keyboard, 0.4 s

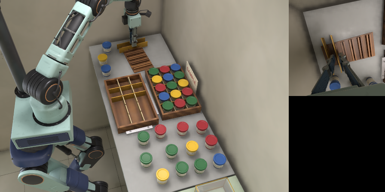R -60 1068 1324, 0 100 0, 37 0 -93, 18. Base. Camera 1130, 0 75 66, 100 0 0

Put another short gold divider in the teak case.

> f16
